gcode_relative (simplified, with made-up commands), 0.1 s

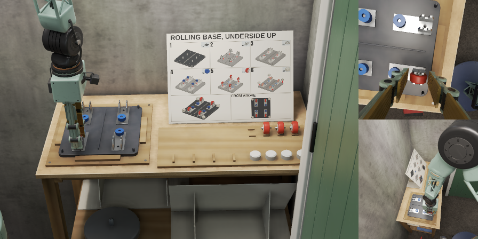R 517 -231 67, 0 0 -100, -100 1 0, 49. Base. Camera -917 -568 1145, 81 1 -58, 0 -100 -2

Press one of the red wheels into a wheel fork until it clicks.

G91 G1 X0.0 Y0.0 Z0.0 A0.0 B0.0 C0.0 S49.7
